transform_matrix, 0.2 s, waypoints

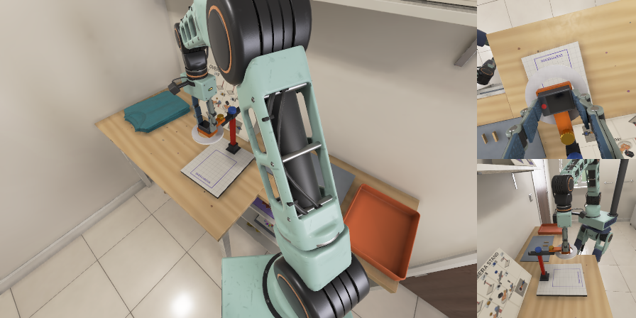R 547 217 297, -1 -1 -100, 66 75 -1, 57. Base. Camera -4 130 752, 63 -4 -78, -6 -100 0
matrix: -0.750 0.662 -0.005 0.547 0.662 0.750 -0.006 0.217 0.000 -0.008 -1.000 0.297; gripper: 0.057
base: 0.000 0.000 0.000

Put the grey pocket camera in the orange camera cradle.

matrix: -0.750 0.662 -0.005 0.547 0.662 0.750 -0.006 0.217 0.000 -0.008 -1.000 0.295; gripper: 0.047
